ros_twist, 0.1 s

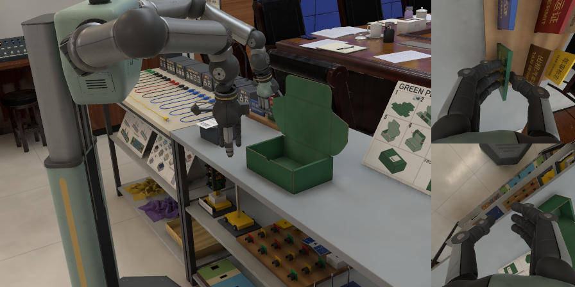R 417 -215 212, 0 18 -98, 0 98 18, 28, tips 0 -24 145, 23 23 146, 0 22 147, -23 22 146. L 572 482 67, 23 15 -96, 80 53 28, 9, tips 0 15 145, 23 -11 147, 0 -11 147, -23 -11 147. Base. Camera 484 -1455 738, -8 92 -38, 100 6 -7

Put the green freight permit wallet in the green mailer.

right_twist: {linear: {x: 0.000, y: 0.000, z: 0.000}, angular: {x: 0.00, y: 0.00, z: 0.00}}
right_gripper: {position: 0.028}
right_thumb: {thumb_x: 0.000, thumb_y: 0.000, thumb_z: 0.000}
right_index: {index_x: 0.000, index_y: 0.000, index_z: 0.000}
right_middle: {middle_x: 0.000, middle_y: 0.000, middle_z: 0.000}
right_ring: {ring_x: 0.000, ring_y: 0.000, ring_z: 0.000}
left_twist: {linear: {x: 0.000, y: 0.000, z: 0.000}, angular: {x: 0.00, y: 0.00, z: 0.00}}
left_gripper: {position: 0.003}
left_thumb: {thumb_x: 0.000, thumb_y: 0.015, thumb_z: -0.004}
left_index: {index_x: 0.000, index_y: 0.014, index_z: 0.001}
left_middle: {middle_x: 0.000, middle_y: 0.000, middle_z: 0.000}
left_ring: {ring_x: 0.000, ring_y: 0.014, ring_z: 0.001}
cmd_vel: {linear: {x: 0.000, y: 0.000}, angular: {z: 0.00}}
